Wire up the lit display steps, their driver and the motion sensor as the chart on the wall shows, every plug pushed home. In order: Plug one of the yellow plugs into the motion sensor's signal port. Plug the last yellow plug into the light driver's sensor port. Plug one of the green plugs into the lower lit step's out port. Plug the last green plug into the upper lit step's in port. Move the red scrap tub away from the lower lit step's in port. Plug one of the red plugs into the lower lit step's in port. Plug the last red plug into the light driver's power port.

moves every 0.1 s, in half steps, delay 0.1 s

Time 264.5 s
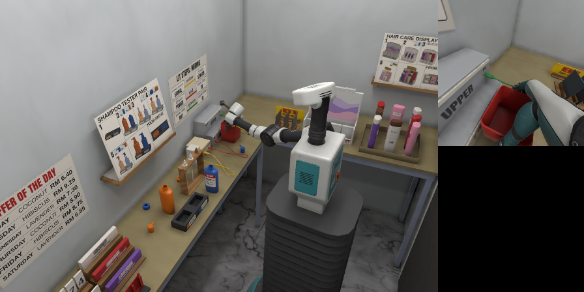C535 R502793731463591518544500590096t515479618i521607623m504609624r488611619l473613596e554754632

Ri500501500m500495501r500495502
Ri500502499m500495500r500494501
Rm500495500r500495500
Rm500495500r500495500
Ri500501500m500494500r500495500
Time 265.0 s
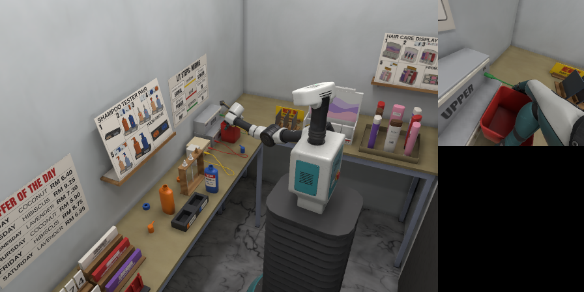C535 R502793731463591518544501590096t515477617i521607624m504602625r488603622l473612596e554754632

Rm500495500r500495500
Ri500501500m500495500r500495500
Rt500504501i500497501m500499500r500498500l499492506
Rt500514505i500491503m500496500
Rt500524508i500486504m500493501r500497500
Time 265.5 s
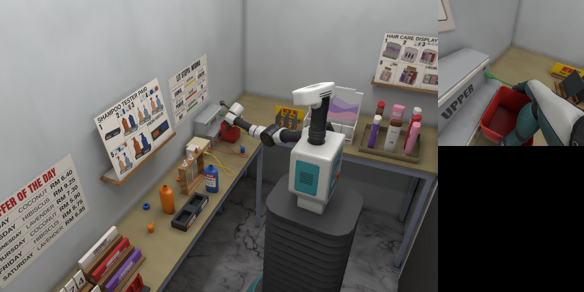C535 R502793731463591518544501590096t516478617i521606624m504597625r488597622l472609599e554754632

Rt498517505i500490502m500493500l500498502
Rt495512503i500491502m500492500l501498501
Rt493510502m500491500r500498501
Rt492508502l501497502
Rt492508502i500492502m501490500r500497501
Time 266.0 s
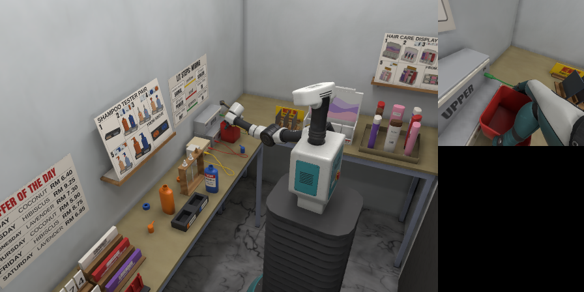C535 R502793731463591517544501590096t519487621i521602625m504597625r488597622l473608600e554753633

hold
Rt493510502i500491502m501490500r500496500l500499501
Rt493512502m501489500
R500494494
R498486490t493514502i500490503
R491482476
R480482458t494515502i500487503m500487500r500495501l501499501
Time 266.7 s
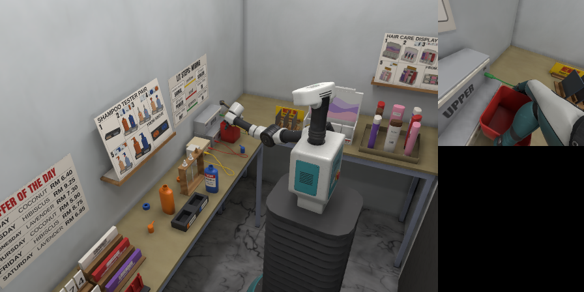C535 R502792730463591517545501590096t516486621i521604625m504597625r488596622l473607600e554754632

R475490443i500483504m500488500
R474494441
R478500453i500485503l500501500
R488508473
R496512489
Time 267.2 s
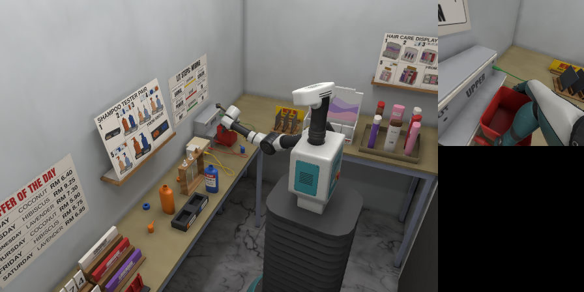C535 R496791718463591518545500590096t515487621i521602625m504597626r488596622l473609599e554762626

Rt495514502i500487503l500498501
hold
hold
hold
Rt500507502i500493502m501494500r500498500l499500500
Rt499500500i500499500m500501500r500501500l500501500
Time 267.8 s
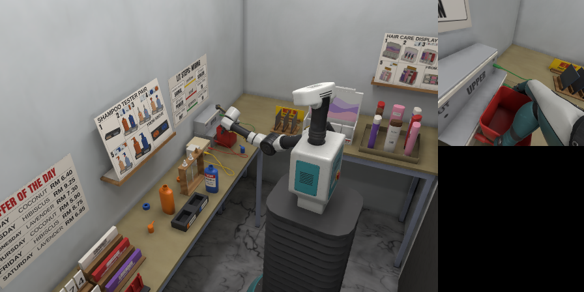C535 R496793718463591518544500590096t516486621i521602625m504597626r488596622l473608600e554762625

Rt499498499i500501500m500502500r500502500l500502498
Rt498496498i500503499m500504500r500504500l500504497
R500500496t499492496i500511494m500517495r500514496l500509493
Rt499486491i500515491m500518493r500519493l499507494
Rt500487490i500512491m500515493r500516493l499504497
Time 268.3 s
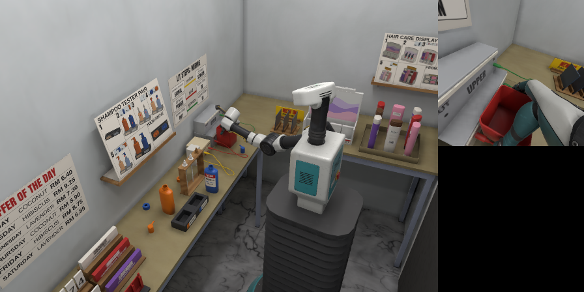C535 R496793718463591517545501590096t516478618i521611622m504609623r488606620l473614595e554763625

Rt498494495i500505496m500506496
Rt499501500i500499500
Rt499502503r500501499l500499501
hold
Rt500501501
Rt500503501
Rt500505502
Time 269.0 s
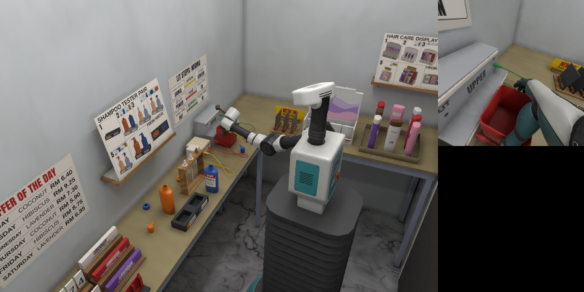C535 R496793718463591518544501590096t515471613i521618616m504618618r488618614l472616594e554763625

Rt500504502
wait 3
R501492497
R501484497
R501470497
R501454497
R501442497
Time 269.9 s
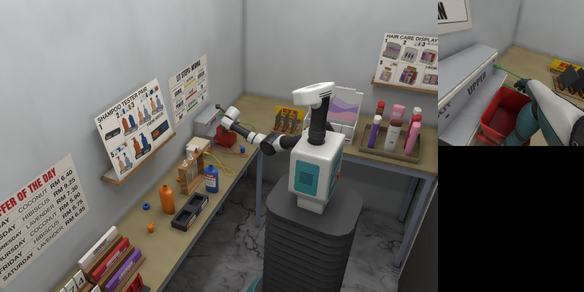C535 R496791718463591518544501590096t515475616i521618616m504618618r488618614l472615594e554762625

R500436496
R500448496
hold
R501490497
hold
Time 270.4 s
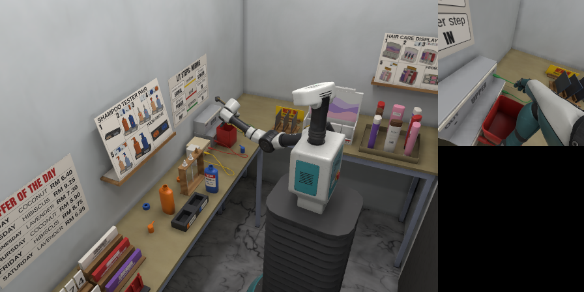C535 R496779718463591518544501590096t515475616i521618616m504618618r488618614l472615594e552759627

hold
R520458486499500496500t500496498i500507495m500507495r500507495l499505495
R540424476498500494500t501489492i500512491m500512491r500512491l497509490
R560410467497500493500m500511491r500511491
R569424462495500491500i500506495r500506495l498506493
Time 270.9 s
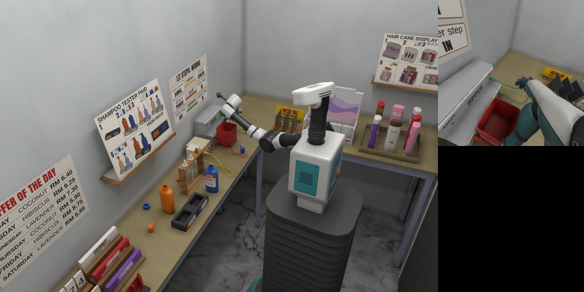C535 R501771715465592517545500590096t515467611i521626610m504627612r487627608l471621588e553759627

R570438463494500489500t500498497
R562450466494500489500
R552462472497500491500
R540470476497500493500
R524482485
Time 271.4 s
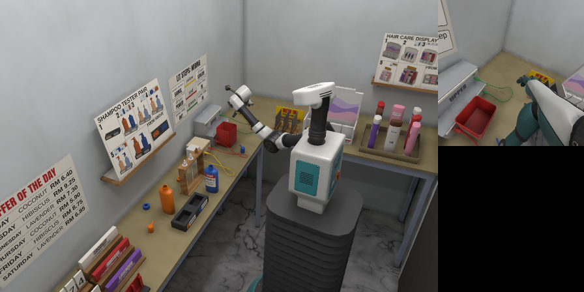C535 R516758708472595514545500589096t515464606i521630607m504631608r487631605l469625583e559762630

hold
hold
hold
hold
hold
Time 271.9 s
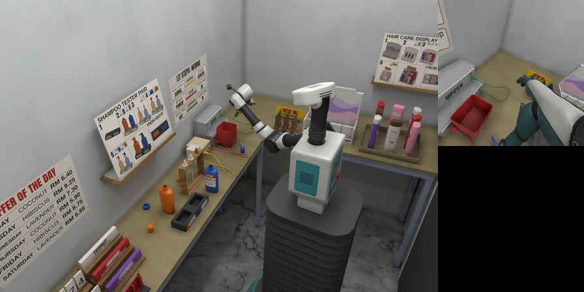C535 R518757707474596513545500589096t515464606i521630607m504631608r487631605l469625583e560762630

hold
hold
hold
hold
hold
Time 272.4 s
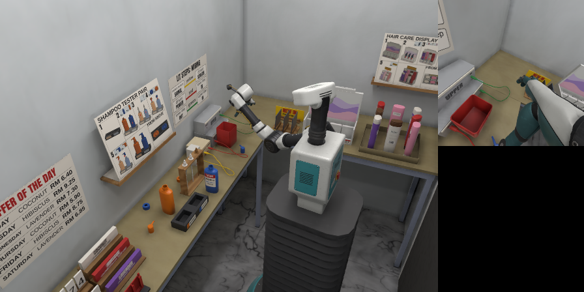C535 R518757707474596513545500589096t515464606i521630607m504631608r487631605l469625583e560762630

done
